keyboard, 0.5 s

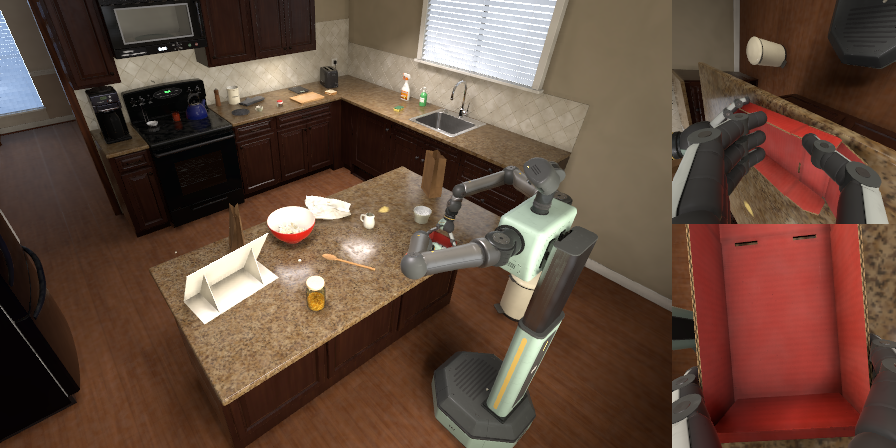R 572 1356 1678, -24 94 -24, -70 1 71, 126, tips 0 -91 134, 23 85 139, 0 90 136, -23 100 130. L 505 1278 1472, 48 74 47, -53 67 -52, 39, tips 0 29 145, 23 -27 146, 0 -28 146, -23 -28 146. Base. Camera 2303, 0 59 81, 100 0 0

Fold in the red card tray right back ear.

R> ring 0 0 1 L> d2 f25 i1 l1
